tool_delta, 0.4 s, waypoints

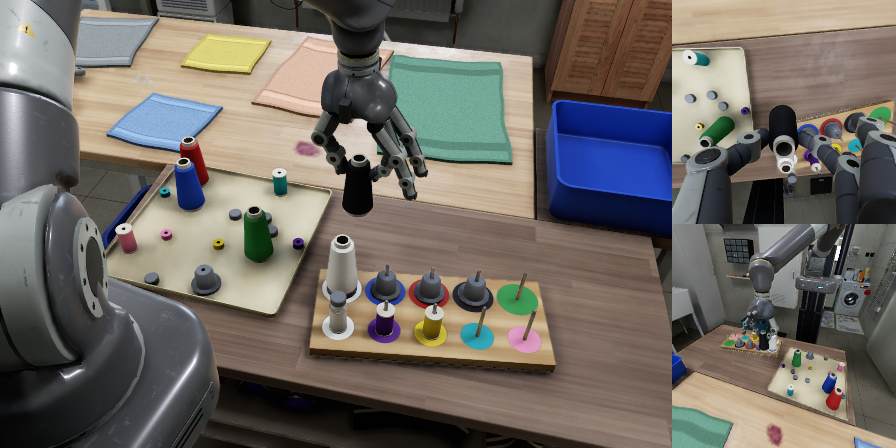R 39 596 781, 3 100 -1, 93 -4 -36, 33, tips 0 -30 175, 30 96 176, 0 27 178, -30 95 176. Base. Camera 1620, 0 68 73, 100 0 0

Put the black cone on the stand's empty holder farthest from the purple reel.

R470644490500499516485t500513496i500499500m500481493r500500500 B500500500
